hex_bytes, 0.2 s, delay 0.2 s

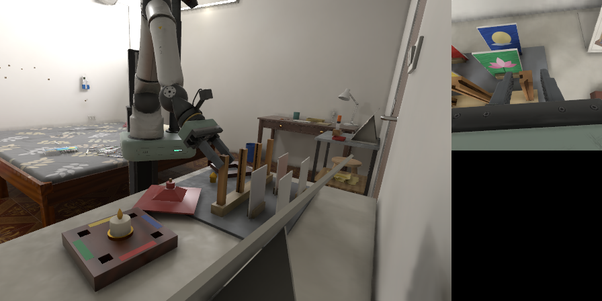R 7 169 562, 66 62 -43, -54 0 -84, 42. Base. Camera 320, 2 25 97, 100 -7 0

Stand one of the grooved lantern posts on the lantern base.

7F68047FA800800800FBF800800800
